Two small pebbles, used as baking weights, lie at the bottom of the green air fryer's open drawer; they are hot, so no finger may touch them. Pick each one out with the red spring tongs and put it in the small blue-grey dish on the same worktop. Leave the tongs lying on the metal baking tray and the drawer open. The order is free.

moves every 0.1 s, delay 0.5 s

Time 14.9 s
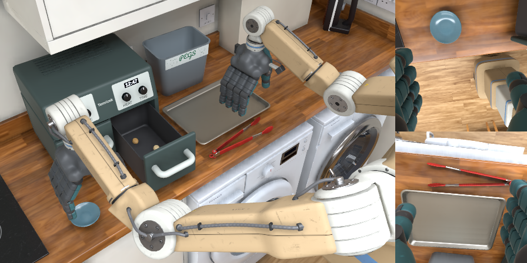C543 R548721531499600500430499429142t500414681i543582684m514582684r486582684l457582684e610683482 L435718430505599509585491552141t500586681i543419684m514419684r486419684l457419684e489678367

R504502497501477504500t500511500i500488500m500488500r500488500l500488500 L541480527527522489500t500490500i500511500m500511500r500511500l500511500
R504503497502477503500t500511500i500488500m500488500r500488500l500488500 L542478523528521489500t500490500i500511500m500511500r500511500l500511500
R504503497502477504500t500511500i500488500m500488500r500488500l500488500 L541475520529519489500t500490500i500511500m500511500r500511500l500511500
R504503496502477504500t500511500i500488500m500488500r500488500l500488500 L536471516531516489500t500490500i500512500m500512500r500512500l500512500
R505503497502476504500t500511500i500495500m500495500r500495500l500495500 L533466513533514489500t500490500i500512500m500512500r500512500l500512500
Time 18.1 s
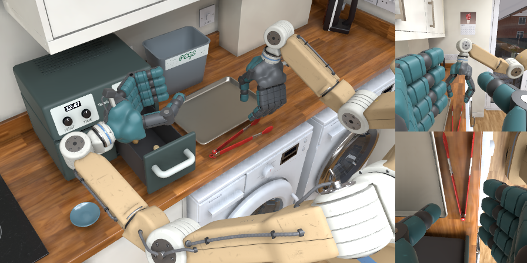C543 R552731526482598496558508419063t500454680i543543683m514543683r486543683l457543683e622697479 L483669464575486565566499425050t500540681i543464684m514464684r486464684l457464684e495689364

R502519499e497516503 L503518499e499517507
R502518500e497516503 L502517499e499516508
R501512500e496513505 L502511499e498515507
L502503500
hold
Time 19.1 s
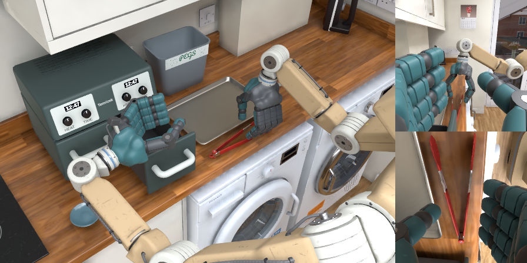C543 R551751526482598496558507419063t500454680i543543683m514543683r486543683l457543683e622719480 L482689464574485565566498425050t500540681i543464684m514464684r486464684l457464684e495711364

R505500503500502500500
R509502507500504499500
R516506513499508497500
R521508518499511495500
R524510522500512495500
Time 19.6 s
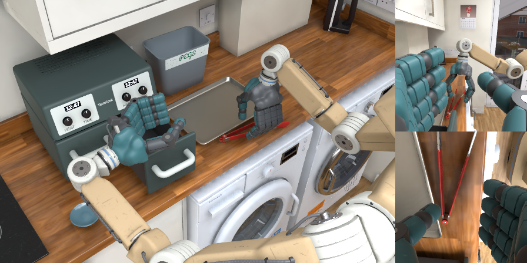C543 R552751527482598496558508419063t500454680i543543683m514543683r486543683l457543683e622719480 L483689464575485565566499425050t500540681i543464684m514464684r486464684l457464684e495711364

R523511521500512495500
R519513516501510494500
R513514511502507494500
R507513505502503495500
R503512500502501496500
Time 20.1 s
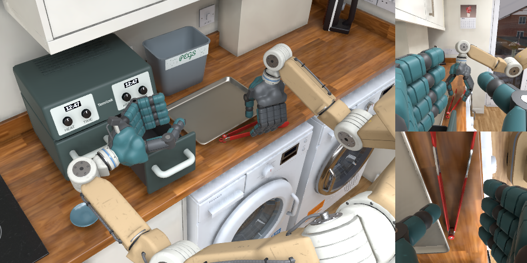C543 R557753532486599497548504413063t500454680i543543683m514543683r486543683l457543683e625718482 L483689464575485565566499425050t500540681i543464684m514464684r486464684l457464684e495711364

R501509499502500497500
R501505499501500498500
R501501499
hold
hold
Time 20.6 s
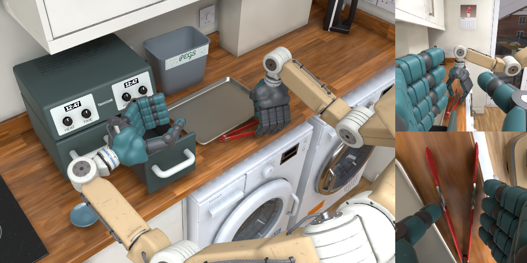C543 R566762541497600500534501406063t500454680i543543683m514543683r486543683l457543683e626716484 L483689464575485565566499425050t500540681i543464684m514464684r486464684l457464684e495711364

hold
Rt500505500i500495500m500495500r500495500l500495500
hold
Rt500501500i500495500m500495500r500495500l500495500
Rt500499500i500495500m500495500r500495500l500495500
Rt500498500i500495500m500495500r500495500l500495500
Ri500495500m500495500r500495500l500495500
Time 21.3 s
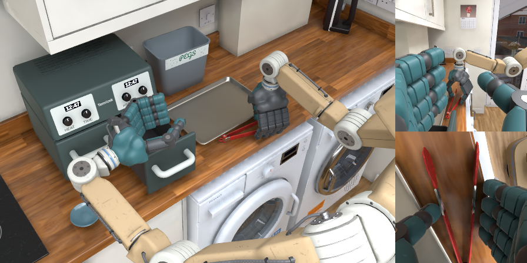C543 R565765540499600501534502406064t500454680i543543683m514543683r486543683l457543683e624717483 L483689464575485565566499425050t500540681i543464684m514464684r486464684l457464684e495711364

Ri500495500m500495500r500495500l500495500
Ri500500501m500495500r500495500l500495500
Ri500501500m500495500r500495500l500495500
Rm500499500r500495500l500495500
Rr500499500l500495500
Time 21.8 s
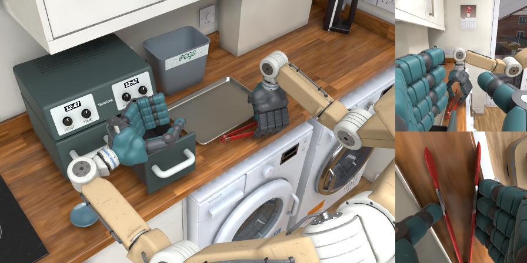C543 R565765540499600501534502406055t500456680i543537683m514537683r486537683l457537683e624717483 L483689464575485565566499425050t500540681i543464684m514464684r486464684l457464684e495711364

Rm500501500l500495500
hold
hold
hold
hold
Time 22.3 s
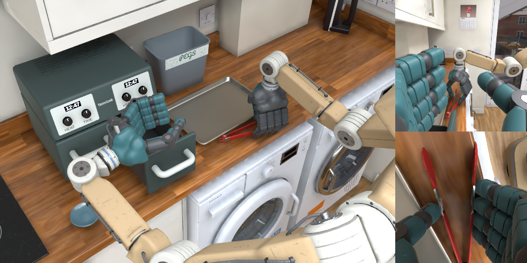C543 R565765540499600501534502406052t500454680i543531684m514531684r486531684l457531684e624717482 L483689464575485565566499425050t500540681i543464684m514464684r486464684l457464684e495711364

Ri500499500m500499500l500499500
Rt500507499i500497499m500497499r500497499l500497499
Rt500514497i500494498m500494498r500494498l500494498
Rt500519496i500492498m500492498r500492498l500492498
hold
Rt500514498i500492499m500491499r500491499l500491499
Rt500510498i500492499m500491498r500491498l500491498
Rt500509498i500493499m500491498r500491498l500491498
Rt500509499i500493500m500492499r500492499l500492499
Rm500493499r500493499l500493499
Rt500507499i500495500r500494500l500494500
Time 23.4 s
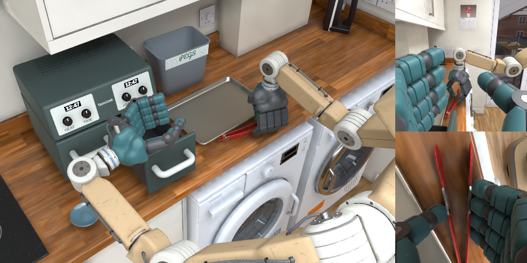C543 R565765540499600501534502406034t500466678i543525682m514525682r486525682l457525682e624717482 L483689464575485565566499425050t500540681i543464684m514464684r486464684l457464684e495711364

Rt500507498i500495499m500495499r500494499l500494499
R502497500500500500500t500507498i500495499m500495499r500494499l500494499
R502496500t500507498r500494499l500494499
R501496500i500496499m500496499
R501496499t500507499i500496500m500496500r500495499l500495499
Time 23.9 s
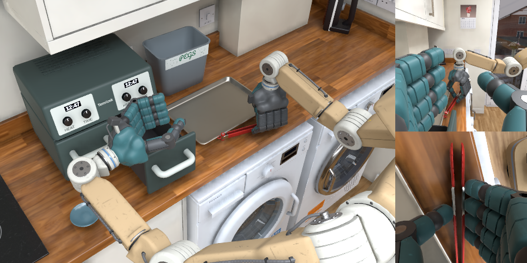C543 R565765540499600501535502406016t500474677i543516681m514516681r486516681l457516681e624717482 L483689464575485565566499425050t500540681i543464684m514464684r486464684l457464684e495711364

Rr500495499l500495499
Rt500508498i500496499m500495499r500495499l500494499
Ri500495498m500494498r500494498l500494498
Rt500509497i500494498l500493498
Rm500494498r500494498l500494498
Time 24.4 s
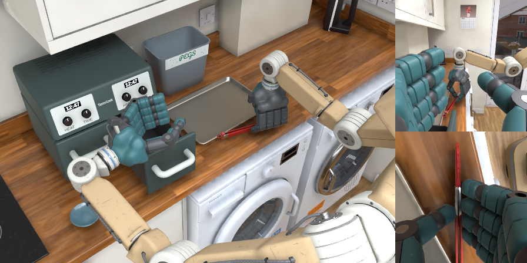C543 R565764540499600501535501406007t500479677i543511681m514511681r486511681l457511681e624717483 L483689464575485565566499425050t500540681i543464684m514464684r486464684l457464684e495711364

hold
Rm500494498
hold
hold
R502492500500500502500
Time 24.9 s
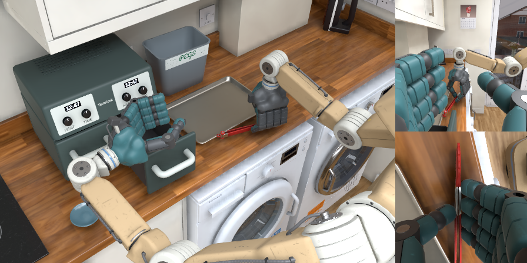C543 R565764540499600501535501406006t500479678i543510682m514510682r486510682l457510682e624717483 L483689464575485565566499425050t500540681i543464684m514464684r486464684l457464684e495711364

R501485499499500504500
R495476495498498509500
R487468490499496514500t500509498i500494498m500493497
R479464482500493519500
R471463474500490522500
R468464468500489523500
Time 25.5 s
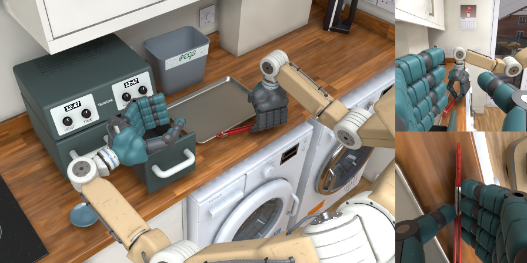C543 R565763540498600501535502406005t500478678i543510682m514509682r486510682l457510682e625717483 L483689464575485565566499425050t500540681i543464684m514464684r486464684l457464684e495711364

R467464463499488523500
R466468460495487522500t500510497i500493497m500492497r500495499l500495499
R464472459491488521500
R463476459485489519500
R462476459480489519500
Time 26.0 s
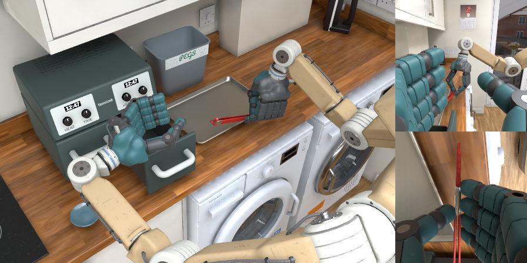C543 R555747533471596499543512410006t500478678i543509682m514509682r486509682l457509682e631719484 L483689464575485565566499424050t500540681i543464684m514464684r486464684l457464684e495711364

R463473461478490519500t500511497i500492497m500491496 L504498502
R467470464477491518500 L508497505
R472467469477493518500 L515495511
R476466474478495516500 L522495518
R483470481482496513500 L527494522501499500500
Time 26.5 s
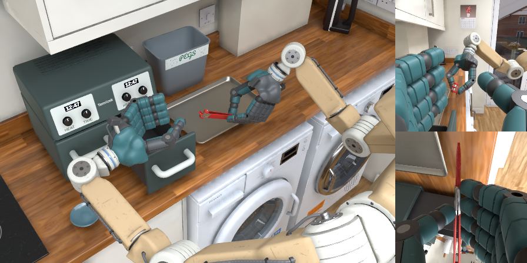C543 R535731511439576479554520418005t500478679i543509682m514509682r486509682l457509682e631723480 L483689464575485565566499425050t500540681i543464684m514464684r486464684l457464684e495711364

R489478488487498509500 L526493522
R495488493493499505500 L521494516
R499494497497500502500i500492496m500490495 L514495509
R501498499499500501500 L506498503
L503498500
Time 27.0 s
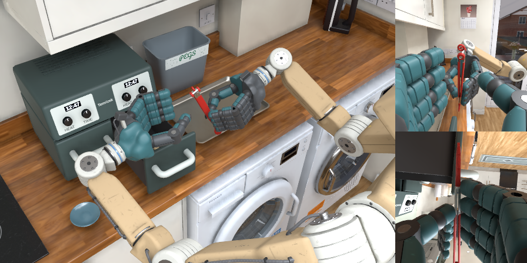C543 R517714492426537444562505422005t500478679i543509683m514509683r486509683l457509683e624721479 L488688469575485565566499424050t500540681i543464684m514464684r486464684l457464684e497713367

L502498499
hold
Lt500496500i500503500m500503500r500503500l500503500
L504497501t500491500i500509500m500509500r500509500l500509500
Ri500491495m500489494r500496499l500496499 L506496504500499500500t500487500i500512500m500512500r500512500l500512500
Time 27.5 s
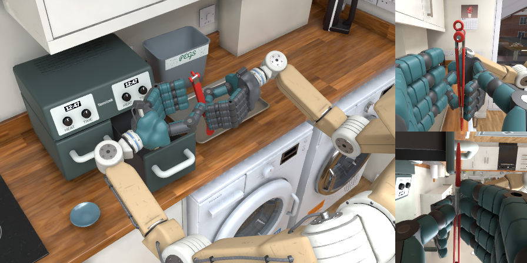C543 R513708489425524439563500423005t500478679i543509683m514509683r486509683l457509683e622720478 L496687477574485565566499425050t500540681i543464684m514464684r486464684l457464684e500716371

L510495508500498500500t500487500i500512500m500512500r500512500l500512500
L512494509499498500500t500487500i500512500m500512500r500512500l500512500
L511494508499498500500t500487500i500511500m500511500r500511500l500511500
L509494507t500494498i500502499m500502499r500502499l500502499
L506496504500499500500t500498500i500502500m500502500r500502500l500502500
Lt500496499i500502500m500502500r500502500l500502500
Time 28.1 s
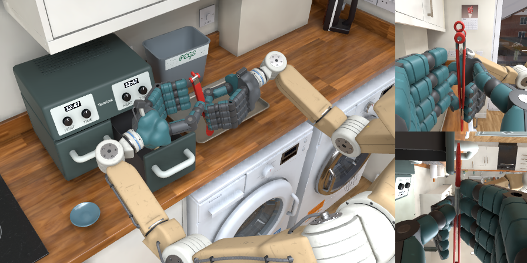C543 R513709489425524438564501423005t500478679i543509683m514509683r486509683l457509683e622720478 L497686478574485566567499425037t500534681i543471684m514471684r486471684l457471684e501716371

L502498500t500490497i500505499m500505499r500505499l500505499
Lt500484494i500507498m500507498r500507498l500507498
Lt500483493i500507497m500507497r500507497l500507497
Rt500510497i500490494m500488493r500497499l500497499 Lt500485494
Lt500486494i500506498m500506498r500506498l500506498
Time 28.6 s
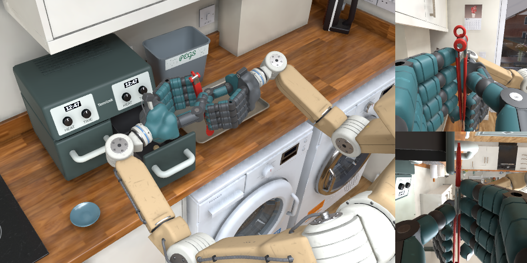C543 R513709489425523438564500423005t500478679i543509683m514508683r486509683l457509683e622720478 L501684482572485568568499427013t500521680i543483683m514483683r486483683l457483683e503718373

Li500505498m500505498r500505498l500505498
hold
Lt500487495
Rt500508498i500492496m500491495r500499500l500499500
Rt500503500i500497499m500497499
